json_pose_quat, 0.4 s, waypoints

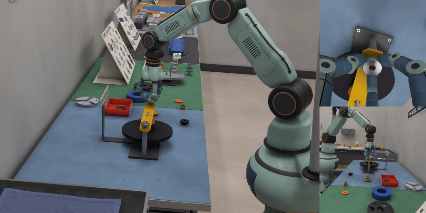R 474 -285 998, 1 0 -100, -98 21 -1, 25, tips 0 -21 145, 17 10 146, -19 10 146. Base. Camera 350 1487 1648, 5 -93 -36, -100 -7 6
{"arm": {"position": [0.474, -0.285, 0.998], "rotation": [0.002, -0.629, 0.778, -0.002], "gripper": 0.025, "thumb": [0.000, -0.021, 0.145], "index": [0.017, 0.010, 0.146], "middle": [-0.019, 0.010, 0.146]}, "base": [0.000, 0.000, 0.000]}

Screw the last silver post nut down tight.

{"arm": {"position": [0.475, -0.284, 0.999], "rotation": [0.001, -0.852, 0.524, -0.003], "gripper": 0.035, "thumb": [0.000, -0.026, 0.145], "index": [0.021, 0.013, 0.146], "middle": [-0.023, 0.012, 0.146]}}
